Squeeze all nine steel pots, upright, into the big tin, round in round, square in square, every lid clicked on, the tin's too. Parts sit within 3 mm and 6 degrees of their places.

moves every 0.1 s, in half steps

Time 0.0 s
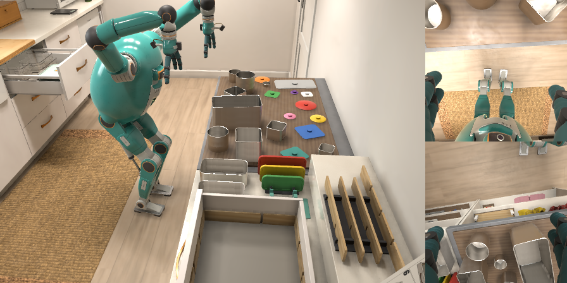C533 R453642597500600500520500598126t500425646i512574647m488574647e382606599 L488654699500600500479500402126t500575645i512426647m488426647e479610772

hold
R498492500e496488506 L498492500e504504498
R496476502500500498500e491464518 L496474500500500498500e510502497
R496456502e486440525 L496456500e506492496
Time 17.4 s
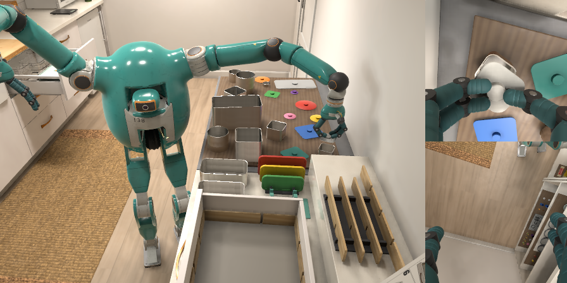C533 R342624491500600500597500525126t500425646i512574647m488574647e324576563 L608691546500600501400500491013t500516630i512487631m488486631e558621600

hold
hold
hold
hold
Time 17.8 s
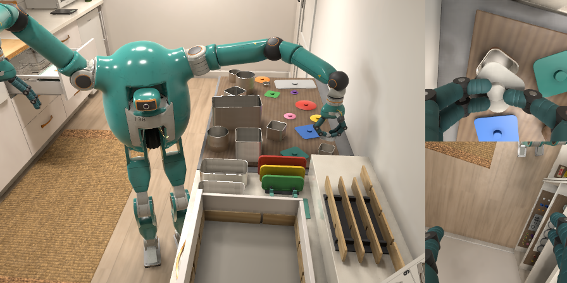C533 R342624491500600500597500525126t500425646i512574647m488574647e324575564 L608691547500600500400500491013t500516630i512487631m488486631e558621602

hold
hold
hold
hold
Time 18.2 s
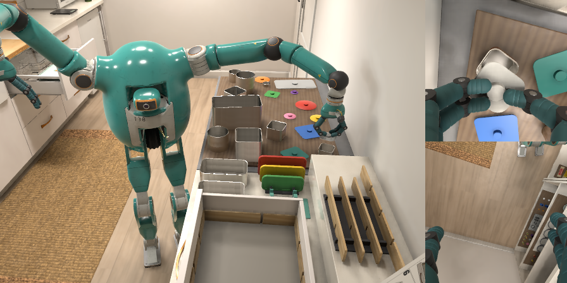C533 R342623492500600500597500525126t500425646i512574647m488574647e324575564 L608691548500600500400500491013t500516630i512487631m488486631e558621601

L500500502
L500500504
hold
hold
hold
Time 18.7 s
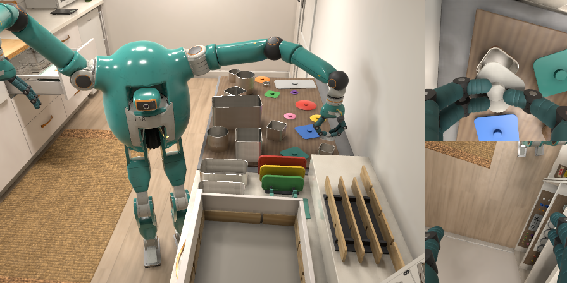C533 R342623492500600500597500525126t500425646i512574647m488574647e324575563 L608691548500600500400500491013t500516630i512487631m488486631e558621602

L498516494t500488493i500510495m500510495
L499530488500498500500t500486491i500512493m500512493
L499532488
L499528490500498500500
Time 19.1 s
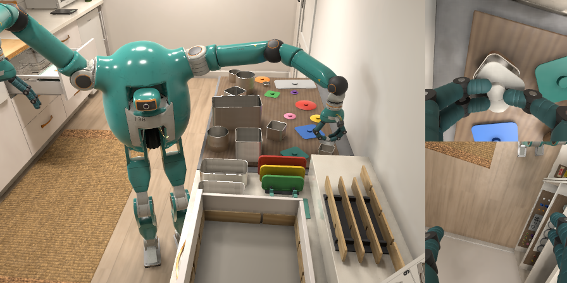C533 R342623492500600500597500525126t500425646i512574647m488574647e324575563 L608696546500600500400500490013t500516630i512487631m488486631e558623599

L498524494
L500520498
L500516498
L500514498
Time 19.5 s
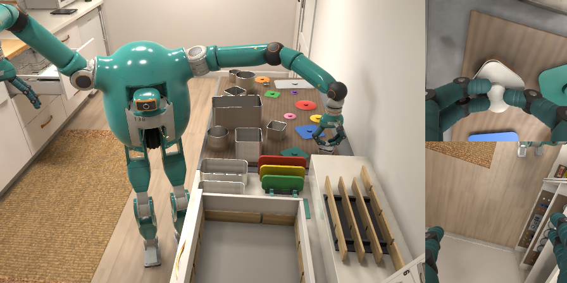C533 R342623492500600500597500525126t500425646i512574647m488574647e324575563 L608701545500600500401500490013t500516630i512487631m488486631e558625598

L500516500
L500516502
L500516500
L500522500
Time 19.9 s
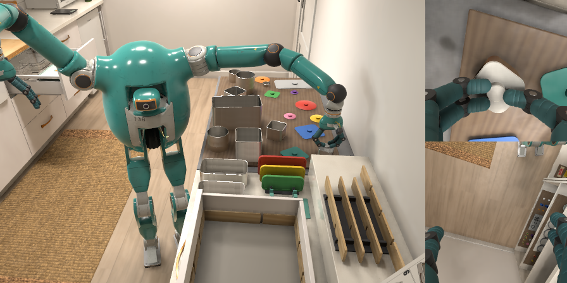C533 R342623492500600500597500525126t500425646i512574647m488574647e324575564 L608703545500600500401500490013t500516629i512487631m488486631e558627597

L500530500
L500532502
L500532502
hold
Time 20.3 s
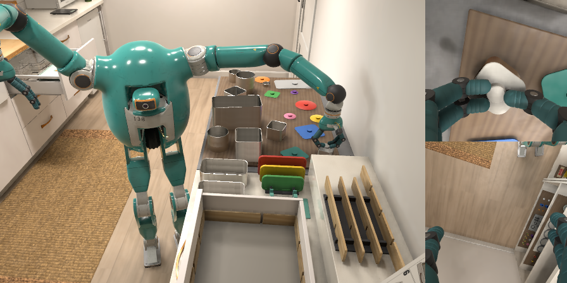C533 R342624492500600500597500525126t500425646i512574647m488574647e324575563 L608704545500600499401500489014t500517628i512486629m488486629e558627597

hold
L500518500
L500504500t500487495i500511496m500511496
L500486500t500488495
L500470500i500510496
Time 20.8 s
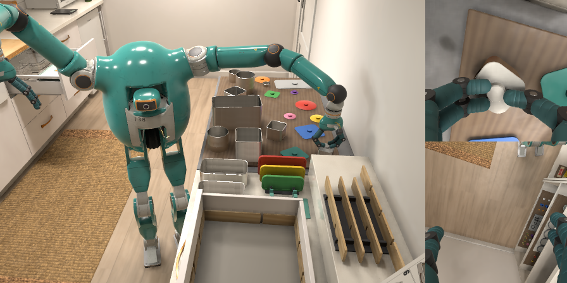C533 R343623491500600500597500525126t500425646i512574647m488574647e324576563 L608703545500600500401500490013t500517629i512487631m488486631e558627597

L500454500t500489494m500510495
L498454502
L500472500i500509495
L502492500
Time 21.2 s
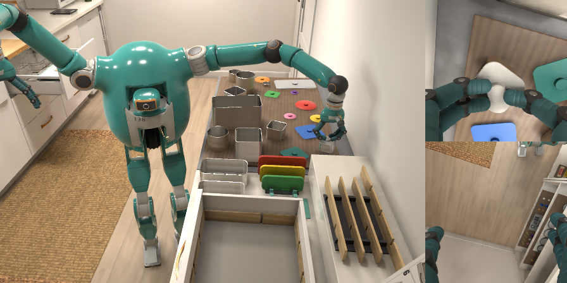C533 R342623492500600499597500525126t500425646i512574647m488574647e324575564 L608694545500600500401500490013t500517630i512487631m488487631e558623599

Lm500509495
hold
hold
L498500500 B500500503
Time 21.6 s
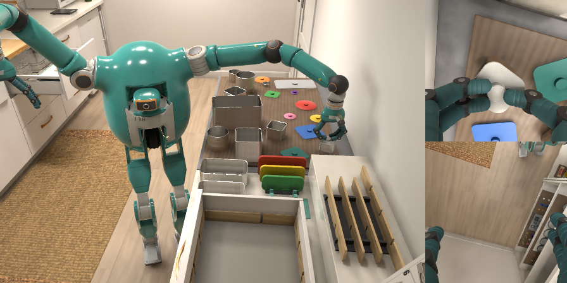C533 R342623492500600499597500525126t500425646i512574647m488574647e324575564 L608694545500600500401500490013t500517630i512487631m488487631e558623599

B500500515
B500500531
B500499547
B500499558
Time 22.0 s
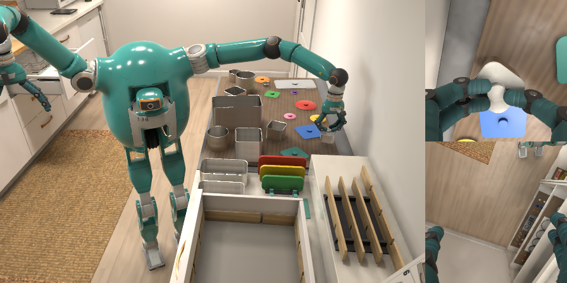C533 R356623484500600500593500536126t500425646i512574647m488574647e328575555 L614694566500600500402500479013t500517630i512487631m488487631e558623611

B500499564
B501500565
B501500560
B500499550
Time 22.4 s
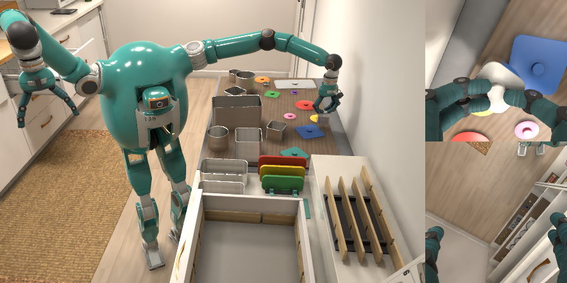C533 R381623474500600500585500553126t500425646i512574647m488574647e341575538 L619694603500600500408500461013t500517630i512487631m488486631e555623637

B500499536
B500500519
hold
hold
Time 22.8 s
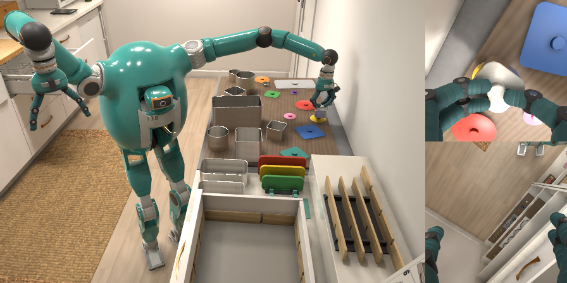C533 R388623472500600500582500557126t500425646i512574647m488574647e346575533 L618694613500600500410500456013t500517630i512487631m488487631e553623647

hold
hold
hold
hold
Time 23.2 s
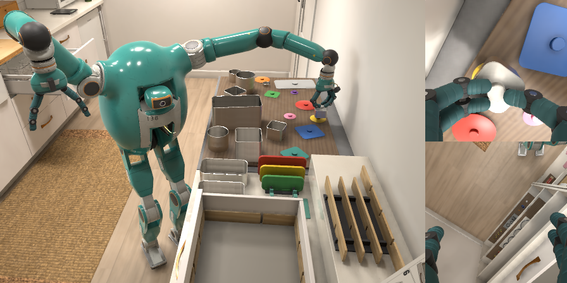C533 R387623472500600500582500557126t500425646i512574647m488574647e346575533 L618694613500600500410500456013t500517630i512487631m488487631e553623647

L484496491500502500500
R500500500 L467490482500506500500
L447484473500510500500
L434482466500512500500
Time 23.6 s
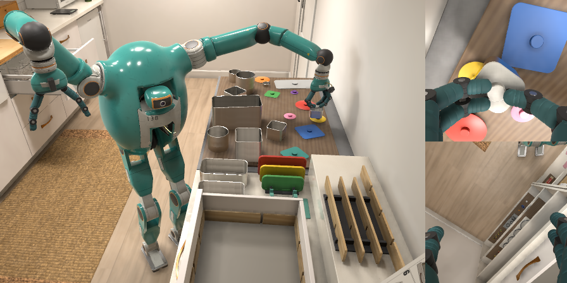C533 R387623472500600500582500557126t500425646i512574647m488574647e346575533 L610692609500600500408500461013t500517630i512487631m488487631e551620651

L420480457500514500500
L411478453498514502500
L407476450498516502500
L405476450500516502500
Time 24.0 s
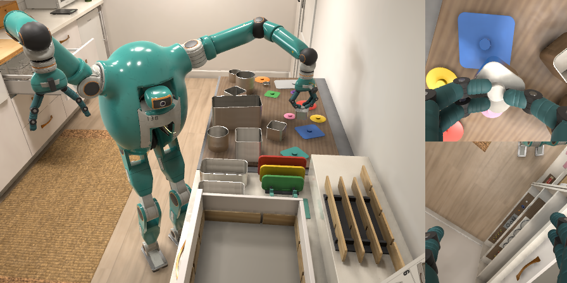C533 R387623472500600500582500557126t500425646i512574647m488574647e346575533 L590687598500600500404500472013t500517630i512487631m488486631e548616659

L405480448500516502500
L407488450500516502500
L412494455500516502500
L422496459500514502500e499490486
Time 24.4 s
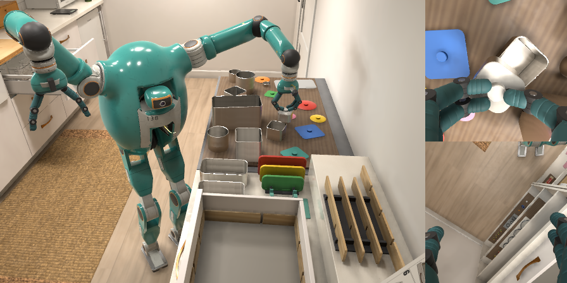C533 R387623472500600500582500557126t500425646i512574647m488574647e346575533 L570684588500600500401500484013t500517630i512487631m488486631e548615659

L438498466500512500500
L455498475500508500500
L477502489500504502500
hold
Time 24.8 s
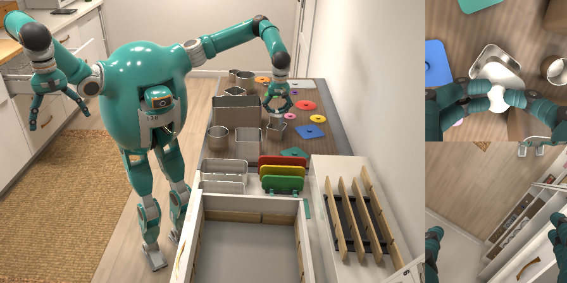C533 R387623472500600500582500557126t500425646i512574647m488574647e346575533 L562684584500600500401500489013t500517630i512487631m488486631e548613656

L500500500
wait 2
L502504496
L506508494500498500500
L504516494
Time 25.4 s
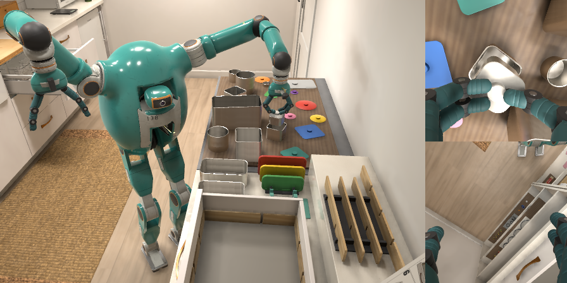C533 R387623472500600500582500557126t500425646i512574647m488574647e346575533 L563685583500600500401500489013t500517630i512487631m488486631e549613655

L502522498
L500532500
L500542500
L500546502t500489493i500508496m500509496
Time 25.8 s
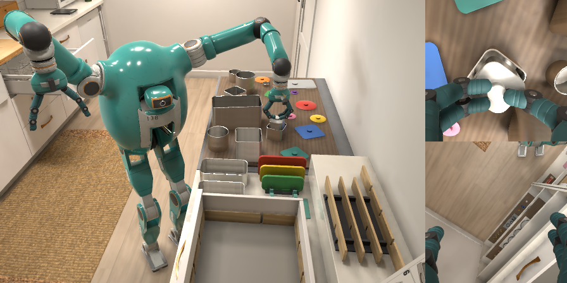C533 R387623472500600500582500557126t500425646i512574647m488574647e346575533 L563692583500600500401500488013t500517630i512487631m488486631e550615654

L500544502
L498532500
L498520500
L500510500
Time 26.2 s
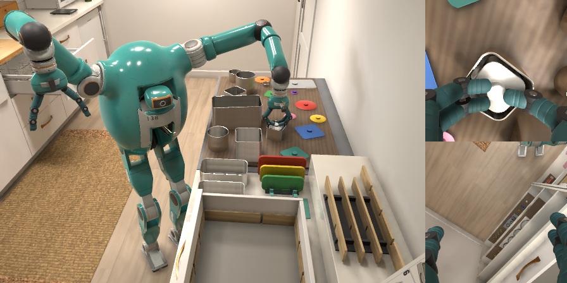C533 R387623472500600500582500557126t500425646i512574647m488574647e346575533 L563699583500600500401500488013t500517630i512487631m488486631e550617653

L500508500
hold
hold
hold
L502500500
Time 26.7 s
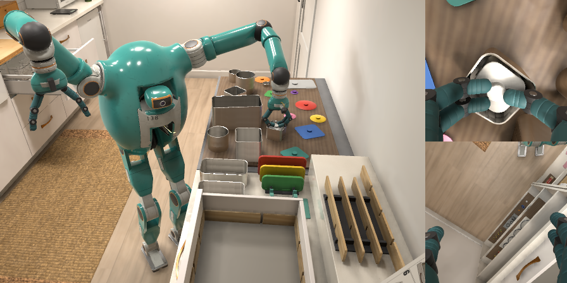C533 R387623472500600500582500557126t500425646i512574647m488574647e346575533 L563701583500600500401500488013t500517630i512487631m488486631e551618652

L502502502t500492495i500506497m500507497
L502502502t500497498i500502499m500502499
Lt500501500i500499500m500499500
Lt500502500i500498500m500498500
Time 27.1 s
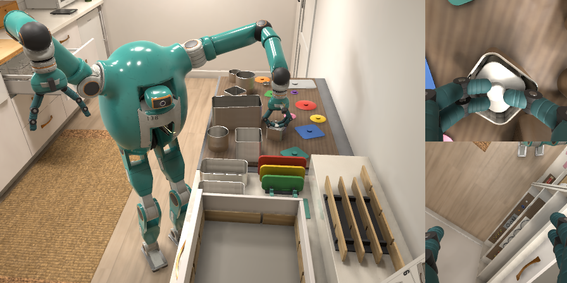C533 R387623472500600500582500557126t500425646i512574647m488574647e346575533 L563701583500600500401500488013t500517629i512487631m488486632e551618653

Lt500503500i500497500m500497500
Lt500502500i500497500m500497500
Lt500501500
Lt500499500m500499499
L500498500t500501500i500497499m500497499
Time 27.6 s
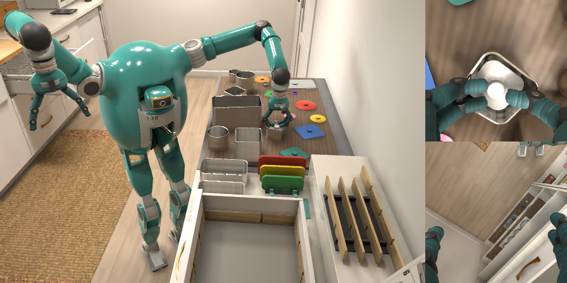C533 R387623472500600500582500557126t500425646i512574647m488574647e346575533 L563701583500600500401500488019t500519629i512483631m488483631e551618653

L500494500m500498499
L500490500t500503500i500496500m500496500
L500486500t500503500i500497500
L500482500
